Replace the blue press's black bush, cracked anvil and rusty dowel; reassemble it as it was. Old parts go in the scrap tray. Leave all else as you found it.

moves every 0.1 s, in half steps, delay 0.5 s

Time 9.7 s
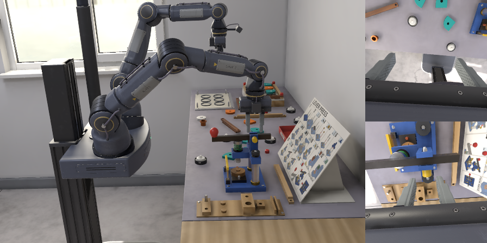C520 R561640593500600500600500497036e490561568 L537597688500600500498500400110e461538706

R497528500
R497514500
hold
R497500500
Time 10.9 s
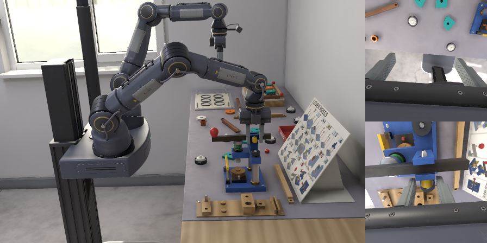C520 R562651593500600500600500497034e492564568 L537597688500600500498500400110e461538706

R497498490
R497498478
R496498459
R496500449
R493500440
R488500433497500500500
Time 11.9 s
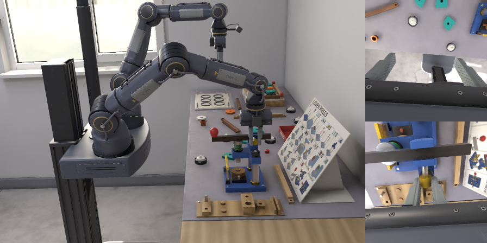C520 R561651585501600501600499497018e490564564 L537597689500600500498500400110e461538706

R447570440492500501500
R450576440492500501500
R449576441493500500500
R451576443493500500500
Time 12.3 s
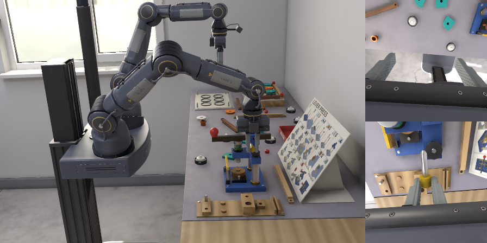C520 R555652573501600498600499497018e486561559 L537597688500600500498500400110e461538706

R453572447493500500500
R458572453492500501500
R472560471
R485544486
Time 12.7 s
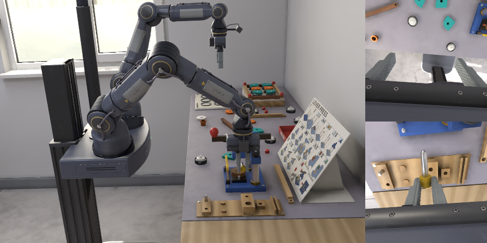C520 R545667560500600492600500497018e484561554 L537597688500600500498500400110e461538706

R495524496
hold
hold
hold
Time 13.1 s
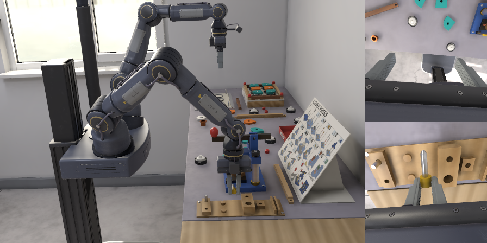C520 R537682550500599487600500497018e485565550 L537597688500600500498500400110e461538706

hold
R497516500
R499532502
R499538502
R500530500501500498510
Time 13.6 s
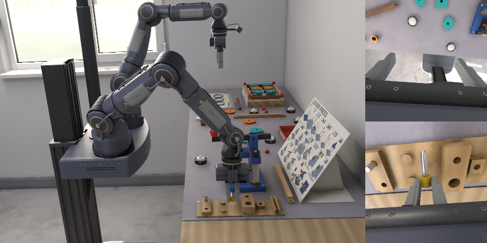C520 R536687549500599487600500497018e487568550 L537597688500600500498500400110e461538706

R497516500501500498509
R497504500500500500500
hold
hold
hold
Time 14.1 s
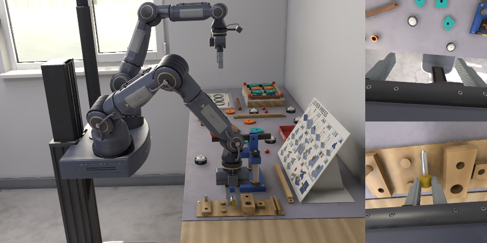C520 R536692549499599487600500497018e489571550 L537597688500600500498500400110e461538706

hold
hold
R500478500
R499456502
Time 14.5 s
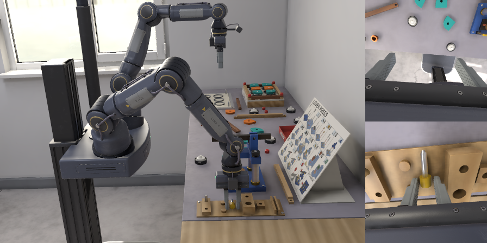C520 R536694549499599487600500497027e490573550 L537597688500600500498500400110e461538706

R501442508501506498500
R502444514501514498505
R506446525501524498500
R509448534501530498500
R510448540501536498500
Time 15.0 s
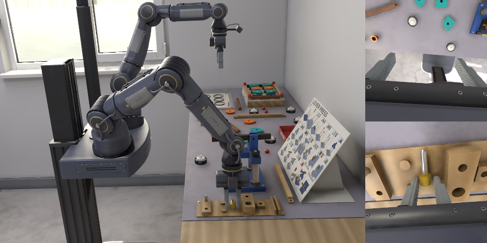C520 R536692549499599487600500497027e490572550 L537597688500600500498500400110e461538706

R512448541502540497500
R510446543502542497500
R510446543502540497500
R512446541504538498500
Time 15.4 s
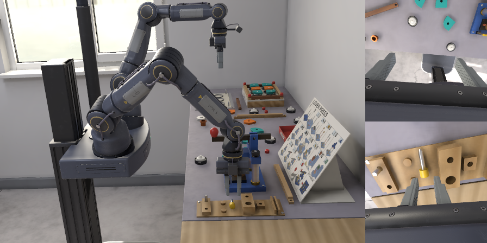C520 R538680554499599488598499483032e485564553 L537597688500600500498500400110e461538706

R513446542504540498500
R512444544502542497500
R512446544502540497500
R510446543502540497500
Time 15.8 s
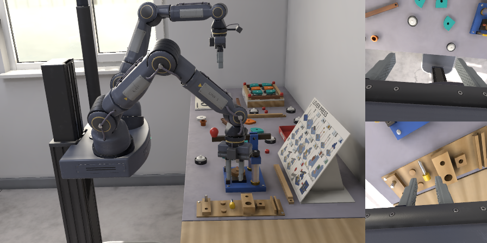C520 R540670561498599490591498459032e484560557 L537597688500600500498500400110e461538706

R512446541502540497500
R512446541502540497500
R512448541504538498500
R513446542503540500500
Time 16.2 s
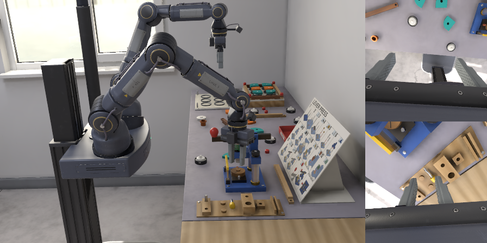C520 R542659570498600493576497435032e482555562 L537597688500600500498500400110e461538706

R513448542501540498500
R512452547502540497500
R513460550502540497500
R515474554502540497500
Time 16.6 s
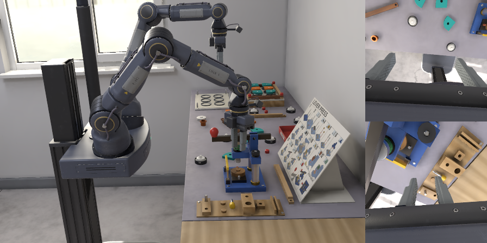C520 R545649578498600495554497416032e479551567 L537597688500600500498500400110e461538706

R518486556502538497500
R516498555502534497500
R512506544501528498500
R507520528501516498500
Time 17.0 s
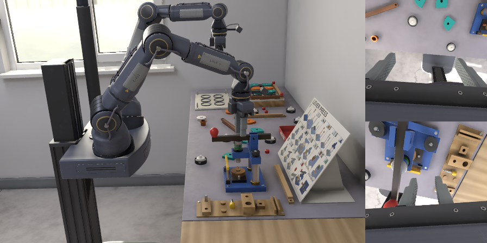C520 R548638589498600498525498403032e478549573 L537597688500600500498500400110e461538706

R503530512501508498500
R499524504
hold
hold
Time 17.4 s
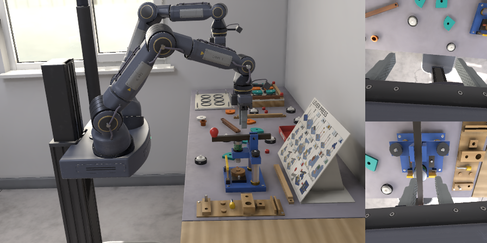C520 R552636599500600499503499400032e480550579 L537597689500600500498500400110e461538706

hold
R498512499
R498526499
R497534498
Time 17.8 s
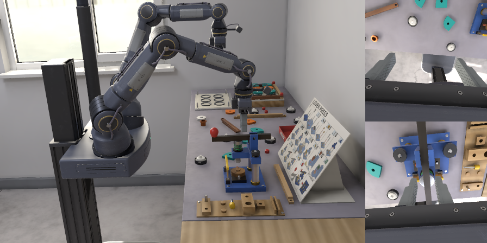C520 R552641602500600499497499400032e483552581 L537597688500600500498500400110e461538706

R498534499
R496532499
R497526500
R498514499
R498504499
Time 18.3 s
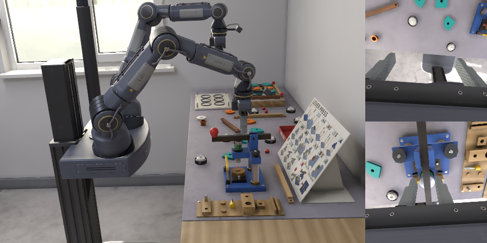C520 R552644602500600500497500400032e484552581 L537597689500600500498500400110e461538706

hold
R497498500500500500468
hold
hold
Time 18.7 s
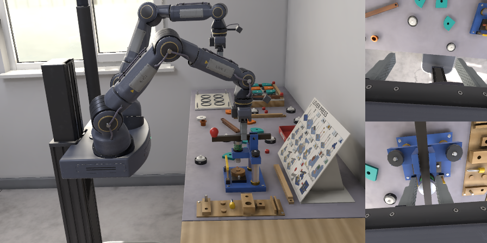C520 R552650602500600500497500400032e486554582 L537597689500600500498500400110e461538706

hold
hold
hold
hold
hold
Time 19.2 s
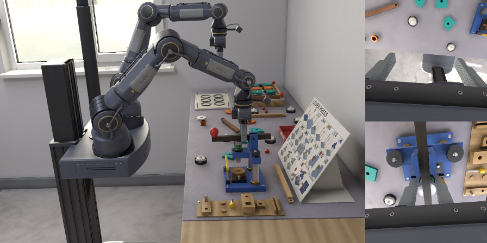C520 R552651602500600500497500400032e486555582 L537597689500600500498500400110e461538706

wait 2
R498480499
R498460499
R496450495501500498500
R494452485
R489468464
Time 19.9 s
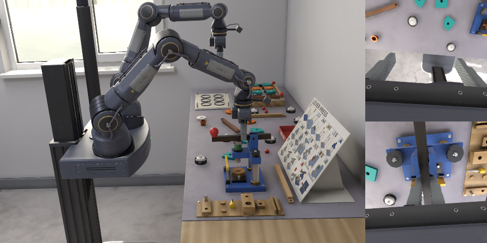C520 R552651602500600500497500400014e486555582 L537597688500600500498500400110e461538706

R485484441
R479502419
R479512409
R480534420
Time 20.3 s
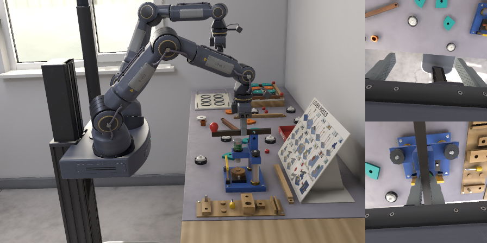C520 R552644601501600500497500400014e484553581 L537597689500600500498500400110e461538706

R484556438
R487580460
R490596473
R491606478
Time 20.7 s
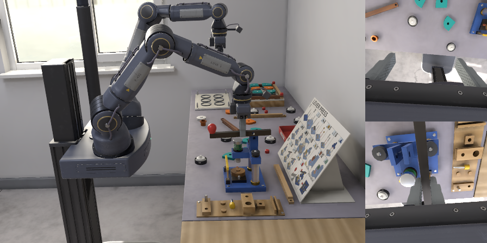C520 R549643588501600500497500400014e480550575 L537597688500600500498500400110e461538706

R492608481
R493604482
R494596485
R496576489
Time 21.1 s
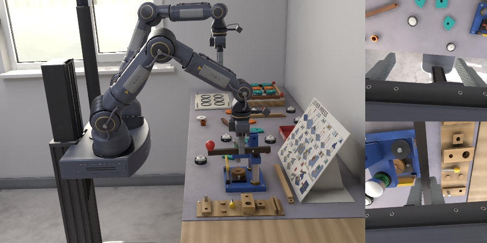C520 R547656576501600500497500400014e481552569 L537597688500600500498500400110e461538706

R498552496
R498522499
R497504500
hold
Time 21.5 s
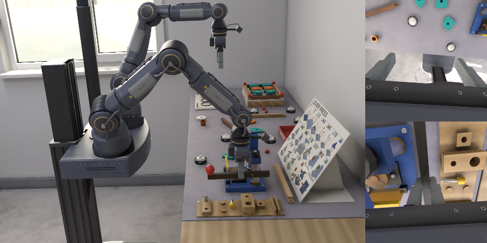C520 R546681572501600500497500400014e492565567 L537597688500600500498500400110e461538706

hold
hold
hold
R499512502
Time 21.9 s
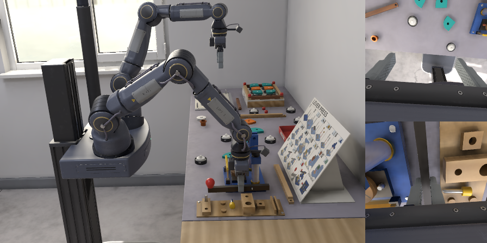C520 R546689571501600500497500400014e495570567 L537597688500600500498500400110e461538706

R499526502500500503500
R499532502
R499526502500500500512
R497514500
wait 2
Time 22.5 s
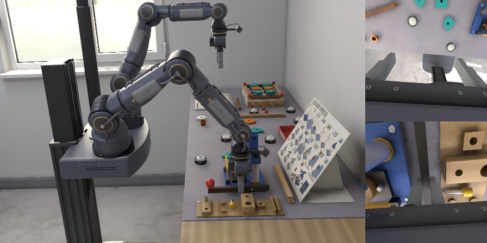C520 R546691572500600500497500400014e496570567 L537597688500600500498500400110e461538706

hold
hold
hold
hold
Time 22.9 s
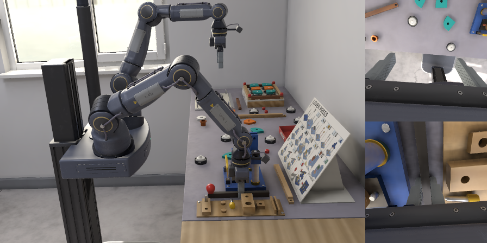C520 R546696572500600500497500400014e498574568 L537597688500600500498500400110e461538706

R498478499
R499454502e483474490
R500426507e472458494
R498412513500500500524
R499394524
R499392534
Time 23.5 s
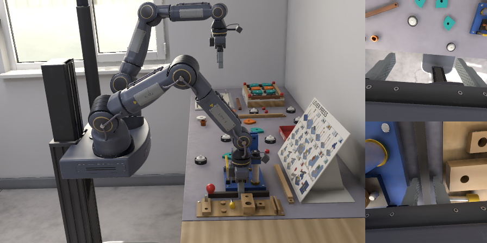C520 R546696572500600500497500400026e498574568 L537597688500600500498500400110e461538706

R500390537
R500390537
R501388536
R499396534
